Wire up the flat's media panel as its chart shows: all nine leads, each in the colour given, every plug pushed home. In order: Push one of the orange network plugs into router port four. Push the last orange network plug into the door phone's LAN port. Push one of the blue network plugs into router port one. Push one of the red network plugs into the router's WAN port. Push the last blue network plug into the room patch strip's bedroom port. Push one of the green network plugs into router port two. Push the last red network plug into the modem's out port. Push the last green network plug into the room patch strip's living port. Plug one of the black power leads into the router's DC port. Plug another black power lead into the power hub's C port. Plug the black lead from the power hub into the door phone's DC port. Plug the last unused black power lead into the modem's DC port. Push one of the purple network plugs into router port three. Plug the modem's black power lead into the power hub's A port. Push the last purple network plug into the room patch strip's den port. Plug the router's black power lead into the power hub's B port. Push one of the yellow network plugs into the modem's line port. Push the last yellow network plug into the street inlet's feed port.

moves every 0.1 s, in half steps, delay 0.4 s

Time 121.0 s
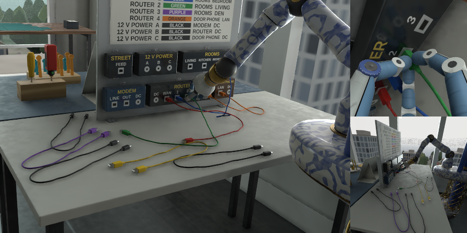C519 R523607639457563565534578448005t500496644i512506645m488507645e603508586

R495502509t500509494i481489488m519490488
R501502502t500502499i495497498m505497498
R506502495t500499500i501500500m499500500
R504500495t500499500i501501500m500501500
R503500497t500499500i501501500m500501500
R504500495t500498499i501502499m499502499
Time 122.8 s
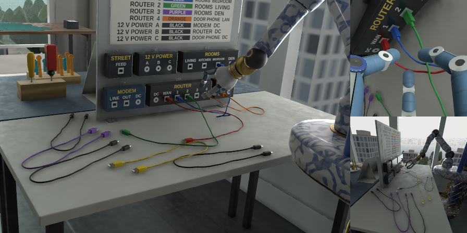C519 R537596617438564546551577462029t500478646i520511647m480512647e625491581

R477512437499446498500
R472514438499448498500
R468518437499448498500
R463528433501446496500
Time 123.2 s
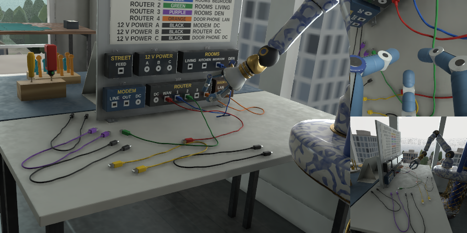C519 R539596602428567519565575484030t500477646i520511647m480512647e638493586

R462538437501450496500
R466550453501460498500
R474554469500470500500
R482544484500482500500
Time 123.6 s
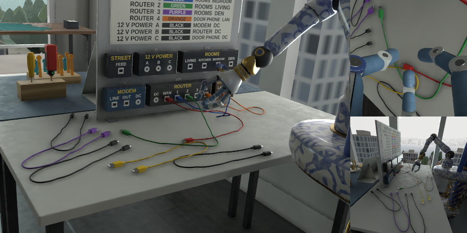C519 R533600586428569489568573510030t500477646i520511647m480512647e640504595

R488530492
hold
R500502500500500500500
R502500501
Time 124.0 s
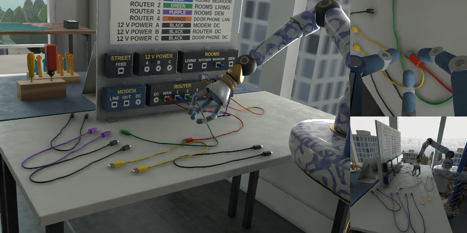C519 R526610575436570468563571532030t500477646i520511647m480512647e631518603

hold
R502502501
R511506499
R519512499
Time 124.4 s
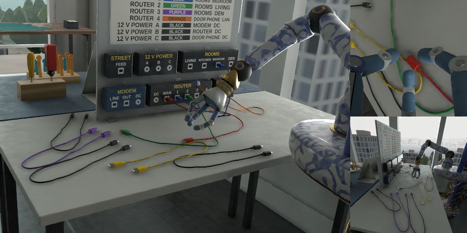C519 R524614574438570466562571534030t500477646i520511647m480512647e629522605

R528520498
R532524497
R525526499
R515526498
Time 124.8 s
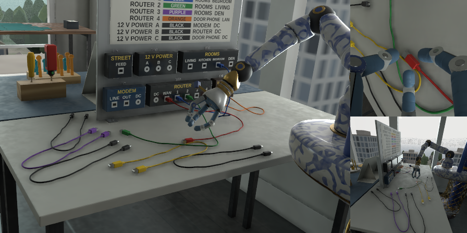C519 R525615574438570466562571534030t500477646i520511647m480512647e630522605

R506522500
R502514501
R501510498
R501508498
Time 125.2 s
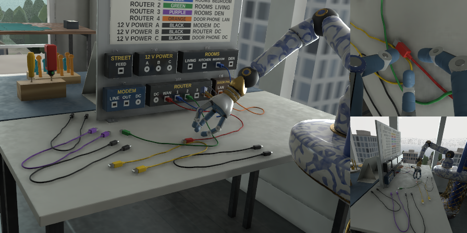C519 R531620573438570466562571534030t500477646i520511647m480512647e633525606

R497504497
R493500496
R490500493
R486500490
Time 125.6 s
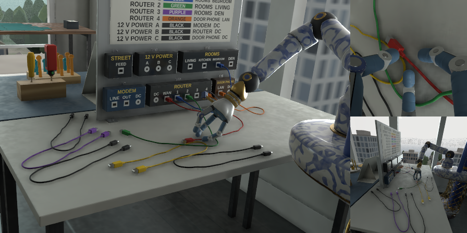C519 R532624573438570466562571534030t500477646i520511647m480512647e633528607

R486500490
R487500488
R489500486
R489500486m499501500
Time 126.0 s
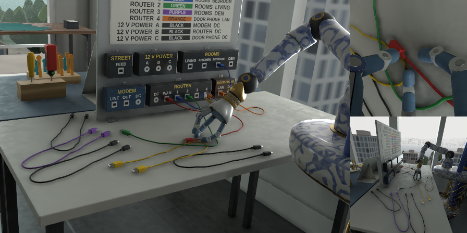C519 R531625572438570466562571534029t500477646i520511647m481511646e631528607

R487500486
R487500488
R489500488m499501501
R492500491
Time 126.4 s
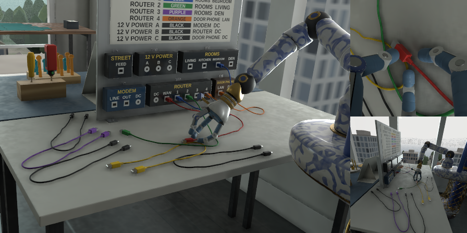C519 R528625570438570466562571534029t500477646i520511647m481511646e627527606

R496504499
R499506504
Rm499502501
hold
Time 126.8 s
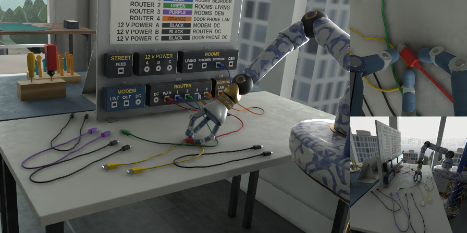C519 R525625567438570466562571534029t500477646i520511647m481511646e624527605

Ri501502501m499504501
Ri501503501
Rt500503500i498500501m504501501
R500506500t500504500i496499500m505500500
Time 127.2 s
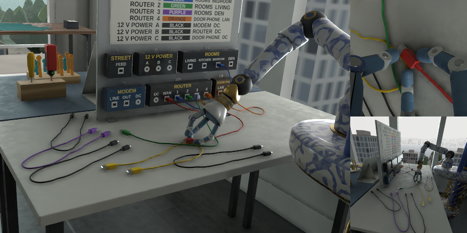C519 R525625567438570466562571534028t500477646i519510646m480509646e623527605

Rt500504500i496499500
R498506499t500504500i496499500m505500500
Rt500504500i496499500m505500500
R500504500t500504500i496500501m504500501
Rt500504500i501502500m500503500
Rt500504500i501503500m499503500
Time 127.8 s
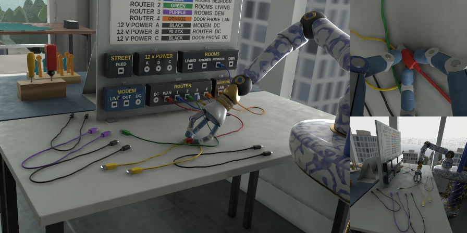C519 R525625567438570466562571534020t500481646i515507646m484507646e623527605

Rt500504500
Rt500504500
R500498500t500504500
R500484500t500501500i500502501m501502501
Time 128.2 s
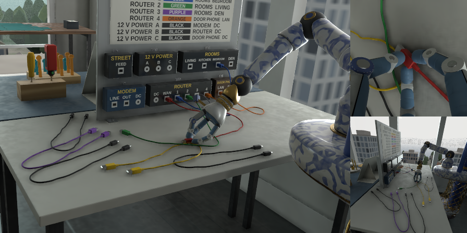C519 R525626567438570466562571534014t500486646i514506646m486505646e623528605

R498466499t500504498i494498498m506498498
R494444500t500507496i489494495m511494495
R487434500t500508495i487493493m513494493
R480442498m512495494e502470486
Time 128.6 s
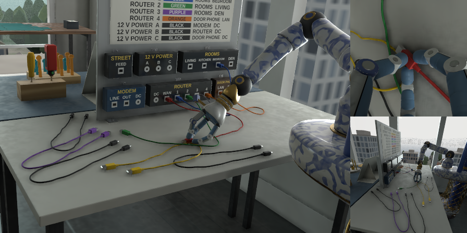C519 R525625567438570466562571534013t500491647i515508646m485507646e623527605

R476456497t500505497
R480470498t500504498
R486482498498498499500
R492492500
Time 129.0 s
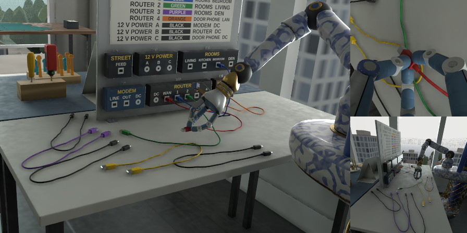C519 R523613567438571466562571534007t500495644i513506646m487506646e624519602

R498498499500500500500
R500500500i488496494
hold
hold
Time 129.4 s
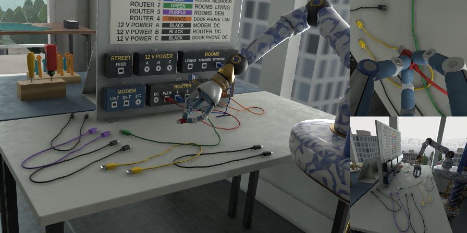C519 R519607567438571465562571534007t500495644i513506645m487505646e623516600

R482492497500510500500
R460484493499522502500t500509495i482492490m518492490
R446480491499534502500t500512493i478490486m522490486
R440478493499544502500i477489485m523490485
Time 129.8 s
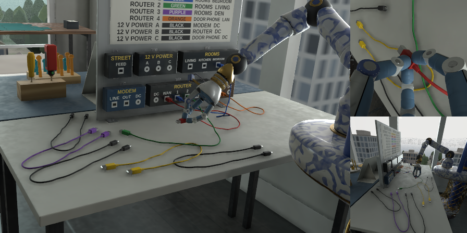C519 R518607567438571466562571534007t500495644i513506645m487505646e623516600

R439480495499548502500
R444484500501550502500t500511493
R448486508501552502500i478490485
R450490513503552503500
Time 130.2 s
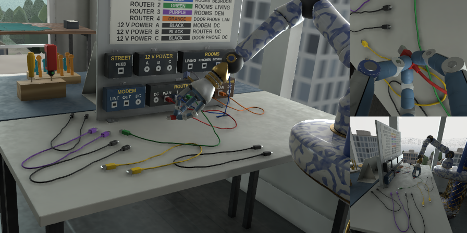C519 R509604566432570478567572521005t500496644i512506645m487505645e615509593

R453494520503552503500i477490485
R453498524503552503500
R459502528506552502500e433512379
R461506533506552502500e434526375
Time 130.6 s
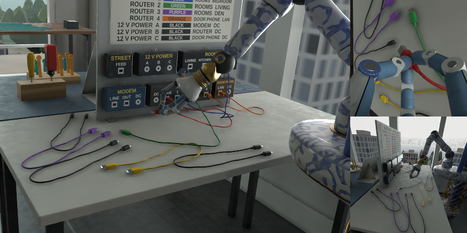C519 R496601567427568504568573495005t500496643i512505645m487505645e599499572

R464510537506552502500
R462510543506552502500e444556413
R461514547505550504500e451566469
R465522550506550502500
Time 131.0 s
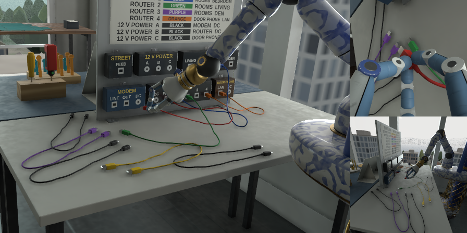C519 R486600574432566532559575471005t500496643i512505645m487505645e584498549

R465524554504542499500
R468524551502530501500
R477518543502516501500i477491485m524491484
R483510530
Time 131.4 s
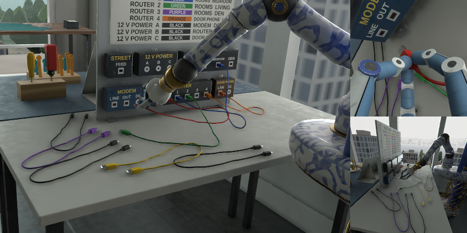C519 R477603584447563557543578454005t500496643i512505645m487505645e572509533

R492504514499500502500
R498500506
R499498502
hold
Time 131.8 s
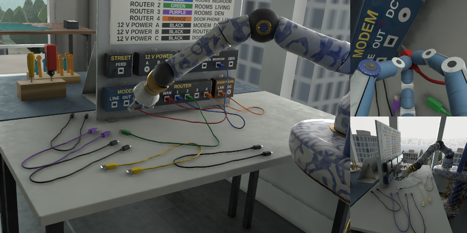C519 R471607594459562567534578448004t500496643i512505645m487505645e565525539

hold
hold
Rt500510494i476492485
hold
hold
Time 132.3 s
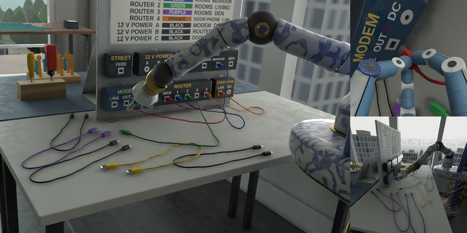C519 R470607596459562566534578448004t500496643i512505645m487505645e565527541

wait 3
R498496501502500501500
R496494501505498504500
R494496500
R496496501503498503500
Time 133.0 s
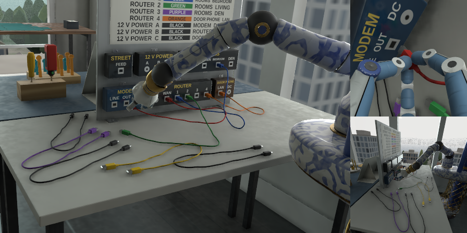C519 R470607595458562566534578448004t500496643i512506645m487505645e565527541

hold
R500498500t500509494m525492484
hold
hold
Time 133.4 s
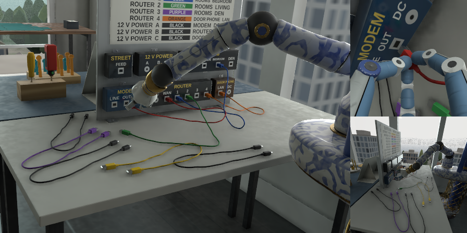C519 R469606596457560567533580450004t500496643i512506645m487505645e565527540

hold
R498500501500502500500t500509495i475492484
R497500503501502502500
R496502505501502502500
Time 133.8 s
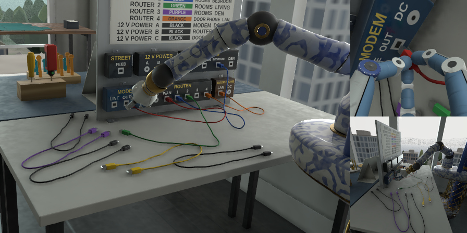C519 R469606596456559568532581451004t500496643i512506645m487505645e565527539

R496500507
R493500510
R493498510
R495498511
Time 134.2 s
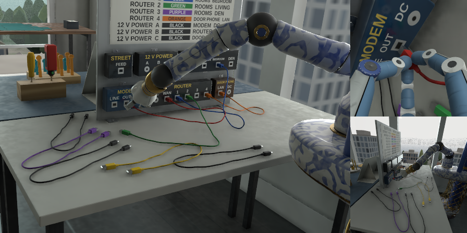C519 R469606596456558568531581451005t500496643i512506645m487505645e564528539

R497500512
R497500510t500508495m525492484
hold
hold
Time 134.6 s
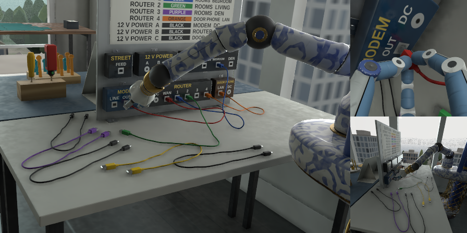C519 R467606598456558569531581451004t500496643i512506645m487505645e564530541

Rt500510494i472490480m528490480
R498500508t500511493i470489478m530488478
R496500513i470488478
R496500515t500511493
R495500517m530489478
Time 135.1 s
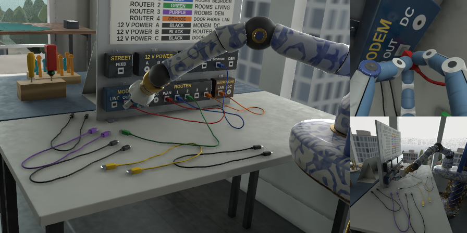C519 R467606599456558568531581450004t500497643i512506645m488506645e564531542

R492502519i469488477
R492502521t500510494i470489478
R494502519
Rt500513490i474485480m527485480
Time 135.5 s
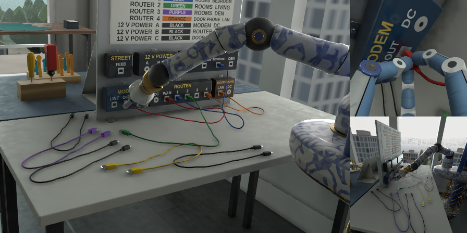C519 R466606600456558568531581450004t500498642i512506645m488506645e564532543

Ri474484480
Rt500513491
Rt500511493i476486483m525486483
R500500508t500505497i488493494m512493494
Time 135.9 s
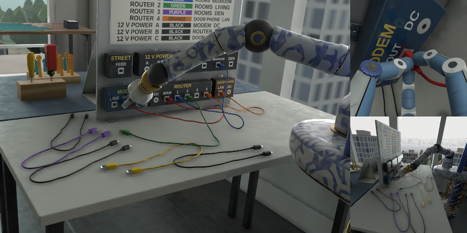C519 R465606601456559568531581450003t500499641i512507645m487507645e564533544

R504500499t500499500i499500500m500500501
R507500496i500501500m499501500
Rt500499499i501501499
R505500497t500498500i502502500m500501499
R506500495t500496500i503502500m499502499
R511490482501498498500t500484503i507504501m495506500
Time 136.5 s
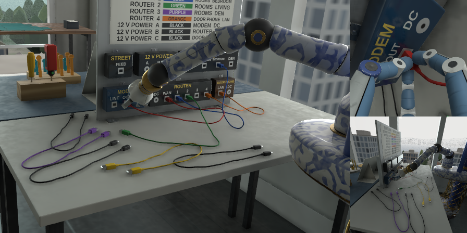C519 R466606601456558568531581450006t500497642i513507646m485507646e564532543

R520476466499496498500t500484504m494507500
R531466444495486496500t500487503i503502501m495504501
R543464425492476493500t500494502m499500501
R547486411488470490500m502498501e539418466
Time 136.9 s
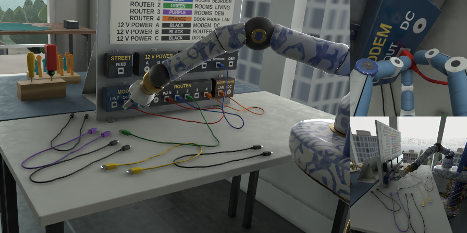C519 R467606600456558569531581451012t500494642i515509645m483508646e564531542

R543520410487468488500m503498500
R522548438489472488500
R500564477492478491500
R492562500495486494500i501500500
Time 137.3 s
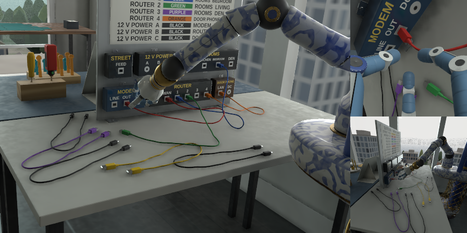C519 R475600586450562560540578452030t500478646i519511646m478513647e569515537

R490544505497492497500
R494522505
R497508503
hold
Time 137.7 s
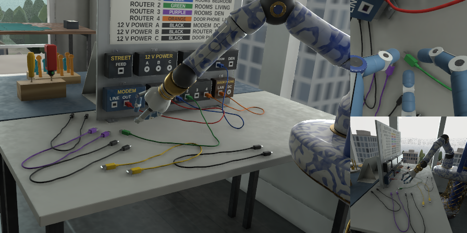C519 R478611575444570545554572456029t500478647i519511646m480511647e571512533

hold
R492502498500498500500
R483506493500494500500
R476512491500488500500
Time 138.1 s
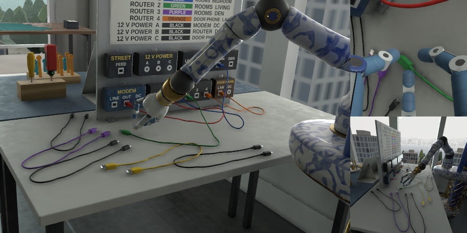C519 R476616576444571543556571457029t500478647i520511646m480511647e569516534

R470514489500486500500
R474520490
R483520495
R490518497
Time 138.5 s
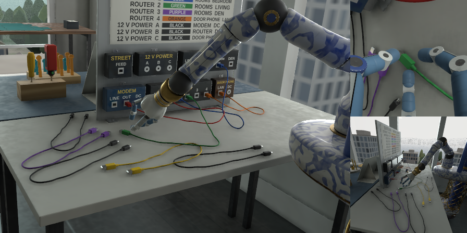C519 R474617575443571541558571459029t500478647i520511646m480511647e568517535

R496514499
R500510500
R500506500
R500506500
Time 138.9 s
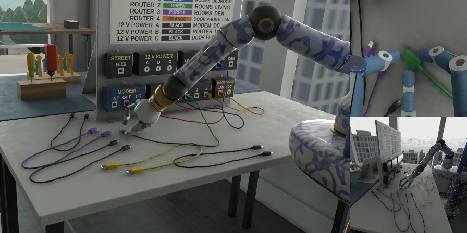C519 R469621573441571539560571462029t500478647i520511646m480511647e566523537

Rm499502501
Ri499502501
Rm498503501
Rt500503500i498501501m501501501
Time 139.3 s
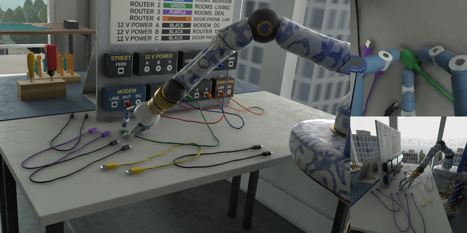C519 R469623573441571538560571462028t500478647i520510646m481510646e565525536

Rt500505500i495499500m503500501
R499506502t500505500m504499501
R499506502500502500500t500505500i495499500m504499500
R501506502t500505500i496499500m504499500
Rt500505500i496499500m504500500
Rt500505500i500502501m500502501
R499504502t500505500i501503500
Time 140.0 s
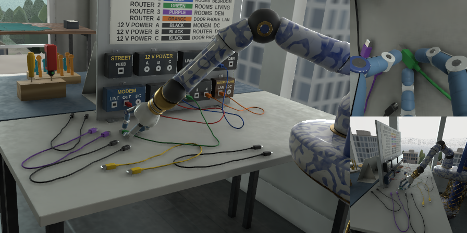C519 R469623573441571538560571462020t500482647i516508646m484507646e565525536

Rt500505500
Rt500501499i497500499m503501499
R502502501t500504497i491497497m508498497
R506492493
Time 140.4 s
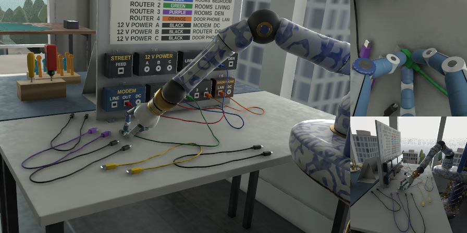C519 R469624573441571539559571462012t500488647i514506646m486505646e565526536

R511480482t500505497i491497496m509497496
R525472464t500504498i490496495m510497495
R537474446t500504498i489496494m512496494e518454453
R539474438500500500500t500504498i488495494m513496494e520454452
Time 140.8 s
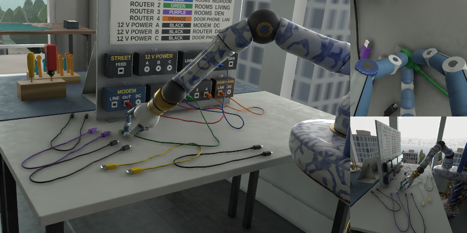C519 R469624572441571539559571461010t500491646i514506646m486506646e565526536

R538470442t500505497i487495493m514495493
R529462456t500505498
R519458472i486496493
R510464486t500504498
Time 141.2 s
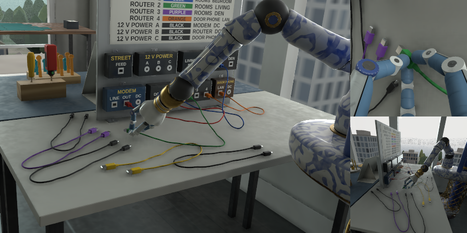C519 R475618563441571539559571462008t500493645i513505646m487505646e568518530

R506474493
R503486497
Rm514496493
hold
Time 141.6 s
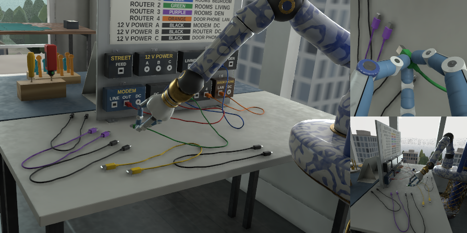C519 R480610555441570539559571461007t500494645i513505646m487505646e573508524

hold
R517490513500502500500t500508495i480493488m520493488
R536480525500504500500t500511494i476491485m524490485
R556470537502506501500t500512493i475490484m525490483
R570464547502508501500t500511494
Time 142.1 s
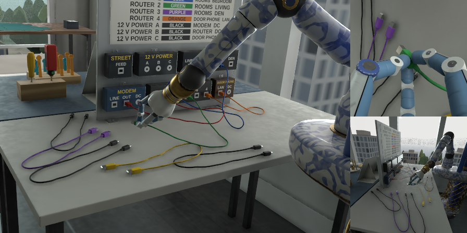C519 R481607554441571539559571461007t500494645i513505646m487505646e575506524

R574462553501512502500t500510494i475491484m526490483
R578462554501514502500
R579462552502514501500i474491484m526491483e549456510
R579462552502516501500e549460504
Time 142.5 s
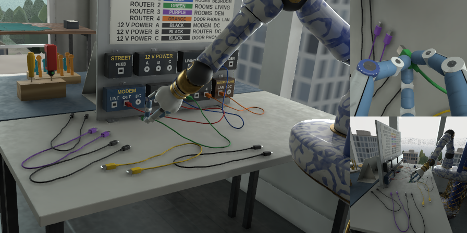C519 R488604559442570541558571460005t500495644i513505645m488505645e579500525

R576460553504516501500
R576460555504516499500t500509495
R578462554502518499500
R578462554504518501500
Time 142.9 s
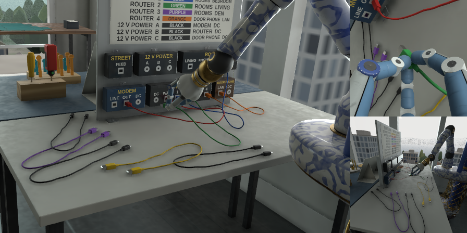C519 R505595571444569547553572456005t500495644i512505645m488505645e590489529

R576462555504516501500m527491483
R573462559502516499500i473492483
R563464568502516499500m527492482
R549468581504516501500
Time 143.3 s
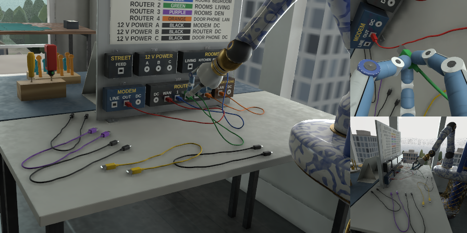C519 R523586583450568554546574451005t500495644i512505645m488505645e602481532

R520478589504512501500
R492488593502510501500i474492484m527492483
R469496593502508501500t500508496e446526520
R456502585502506501500
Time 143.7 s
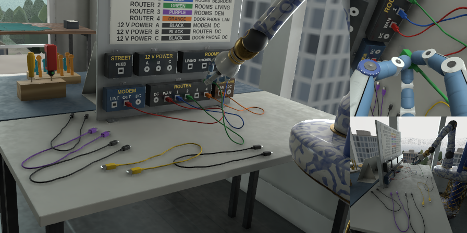C519 R538578597456566561540575447005t500495644i512505645m488505645e613476534

R454504572i473492483m527492482
R459502561500500500500
R468500545t500507496
R477500529
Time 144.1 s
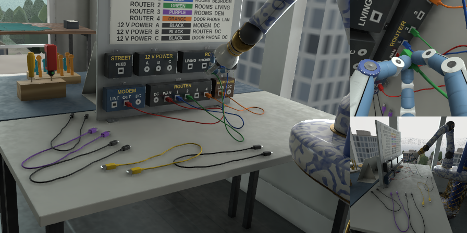C519 R538575617461565565535576445005t500495644i512505645m488505645e608479539

R487498515
hold
Ri473493483m527493482
hold
